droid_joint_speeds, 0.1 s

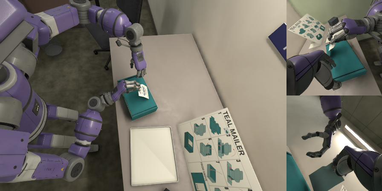R joints 40 12 -68 105 -82 -50 67, 472 110 166, 94 8 -32, 26 44 86, 0, tips 16 50 121, 20 60 127, 4 63 125, -11 54 121. L joints 83 61 -64 100 92 -70 -27, 469 235 139, -15 13 -98, -46 87 19, 49, tips 15 -15 124, 21 -79 125, 4 -79 126, -12 -79 122. Torso joints 455. Base. Camera 416 -223 810, 12 41 -91, 99 -9 9

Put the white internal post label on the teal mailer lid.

[0.25, 0.45, -0.19, 0.00, -0.41, 0.44, 0.59, 1.00, 0.000, 0.000, 0.000, 0.000, 0.000, 0.000, 0.000, 0.000, 0.000, 0.000, 0.000, 0.000, 0.00, 0.00, 0.00, 0.00, 0.00, 0.00, 0.00, 0.49, 0.000, 0.000, 0.000, 0.000, 0.000, 0.000, 0.000, 0.000, 0.000, 0.000, 0.000, 0.000, 0.000, 0.000, 0.000, 0.00]
